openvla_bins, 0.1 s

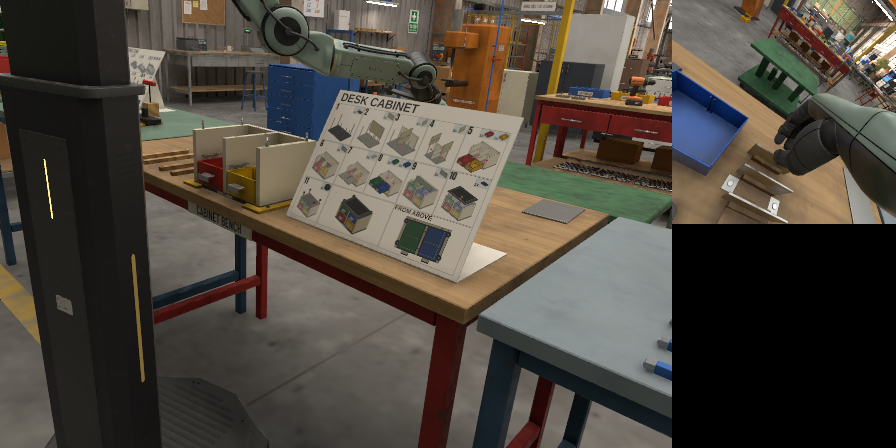R 262 -195 1411, -3 92 39, 68 -26 68, 7, tips 20 44 147, 30 71 149, 8 70 149, -13 48 79. Base. Camera 1233, 6 -94 -34

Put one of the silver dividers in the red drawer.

128 128 128 128 128 128 34 128 128 128 127 128 129 128 128 128 128 128 128 128 128 128
